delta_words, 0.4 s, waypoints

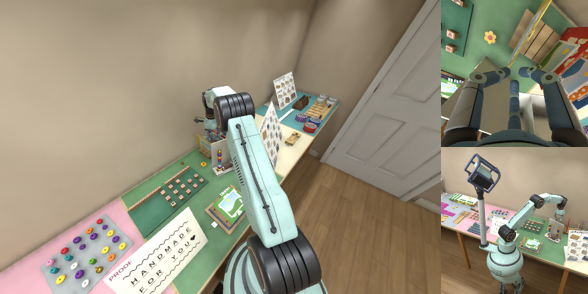R -52 566 705, 0 100 1, 67 0 74, 18, tips 0 -17 147, 15 9 147, -15 9 146. Base. Camera 741, 0 67 74, 100 0 0

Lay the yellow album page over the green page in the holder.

R left 3 down 65 near 5 tipaway 3 tipright 3 close 1t500500500i500500500m500500500
